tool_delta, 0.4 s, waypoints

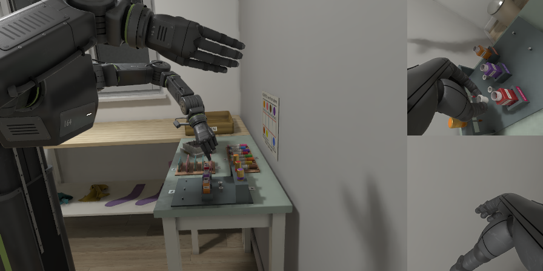R 27 -37 454, 74 20 64, 58 29 -76, 81, tips 13 -10 103, 18 89 104, 3 90 105, -11 90 102, -24 88 86. L 0 305 827, 30 95 4, -12 0 99, 4, tips 13 -27 104, 13 -50 105, 5 -37 60, -8 -34 53, -18 -33 48. Base. Camera 398, -2 27 96, 100 6 0

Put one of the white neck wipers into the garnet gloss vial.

R500500500 L511500498500500500496t500497499i500501500m500500500r500500500l500500500 B500500500
